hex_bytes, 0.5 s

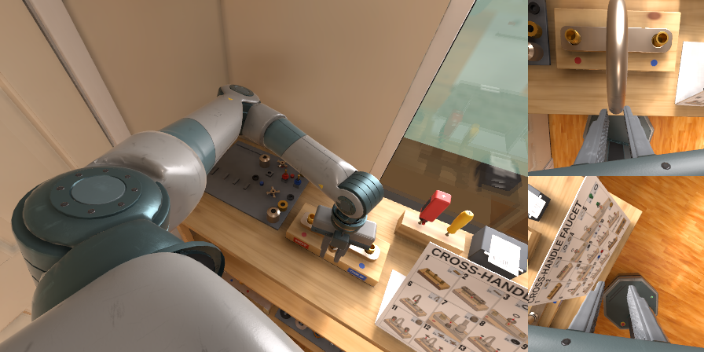R 486 409 -5, 0 100 0, -21 0 -98, 40. L 174 625 279, 0 100 0, 92 0 -38, 26. Base. Head 47 48. Camera 816, 0 75 67, 100 0 0

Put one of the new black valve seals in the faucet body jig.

804802801800800800B0E9244D07B0800800800CC4800800800800800
